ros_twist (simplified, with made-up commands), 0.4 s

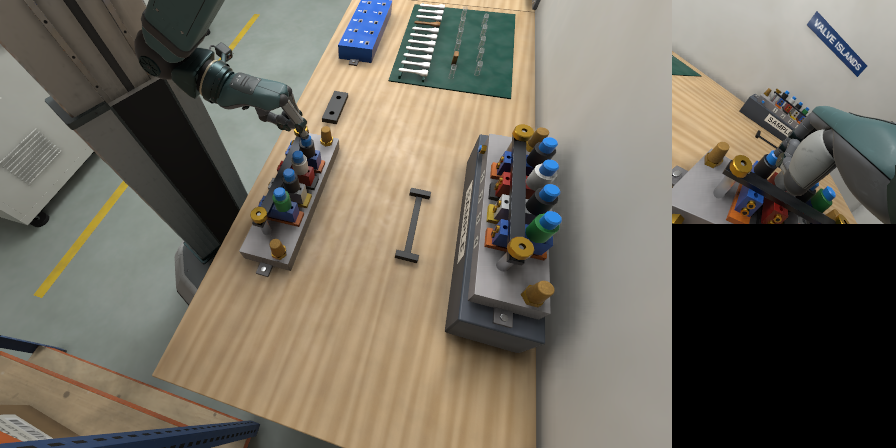R 326 139 118, 40 24 -89, 84 29 46, 0, tips 21 44 80, 16 53 126, 6 44 75. Base. Camera 679 -116 524, -37 34 -86, 73 68 -5

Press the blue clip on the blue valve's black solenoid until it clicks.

twist: {linear: {x: 0.007, y: 0.004, z: 0.055}, angular: {x: 0.00, y: 0.00, z: 0.00}}
gripper: {position: 0.000}
thumb: {thumb_x: 0.000, thumb_y: 0.000, thumb_z: 0.000}
index: {index_x: 0.000, index_y: -0.001, index_z: 0.001}
middle: {middle_x: 0.000, middle_y: 0.000, middle_z: 0.000}
cmd_vel: {linear: {x: 0.000, y: 0.000}, angular: {z: 0.000}}
